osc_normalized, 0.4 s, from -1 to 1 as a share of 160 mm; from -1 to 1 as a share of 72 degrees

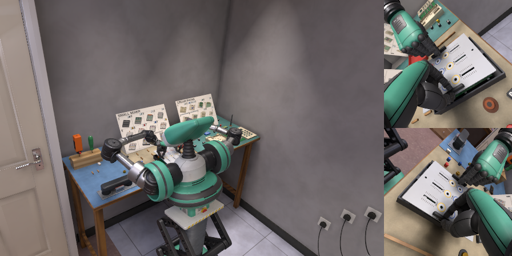R 452 -238 71, 1 -2 -100, -1 100 -2, 0, tips 15 40 124, 16 58 125, 7 45 63, -11 43 56, -22 42 51. L 456 -93 70, 1 0 -100, 0 100 0, 0, tips 15 -39 124, 16 -56 125, 7 -45 63, -10 -42 56, -22 -42 51. Base. Camera -785 764 1065, 66 -60 -45, -63 -77 8

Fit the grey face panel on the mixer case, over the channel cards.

[-0.044, 0.033, -0.009, -0.009, 0.006, 0.015, 1.00, 0.000, 0.000, 0.000, 0.000, 0.000, 0.000, 0.000, 0.000, 0.000, 0.000, 0.000, 0.000, 0.000, 0.000, 0.000, -0.061, 0.032, -0.018, -0.013, 0.007, 0.018, 0.99, 0.000, 0.000, 0.000, 0.000, 0.000, 0.000, 0.000, 0.000, 0.000, 0.000, 0.000, 0.000, 0.000, 0.000, 0.000, 0.000, 0.000, 0.000]
